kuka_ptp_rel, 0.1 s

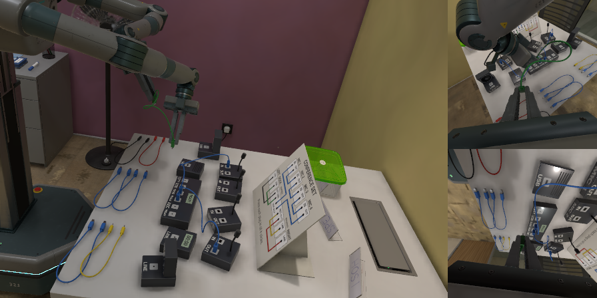R joints 81 10 -111 70 -103 100 -20, 653 -180 203, -7 -59 -80, 99 -12 0, 11. L joints 75 24 -95 129 35 -81 78, 539 -26 301, 53 -31 -79, -51 -86 0, 15. Torso joints 822. Base. Camera 755 -1450 949, 6 86 -51, 99 2 15

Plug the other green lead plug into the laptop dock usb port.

R: PTP_REL {A1 -1.70, A2 0.28, A3 -0.75, A4 -1.32, A5 -1.16, A6 -1.80, A7 -0.41}
R: GRIP(0.0)
L: PTP_REL {A1 -1.05, A2 -0.57, A3 -0.90, A4 -1.27, A5 -1.52, A6 0.77, A7 0.16}
L: GRIP(0.0)
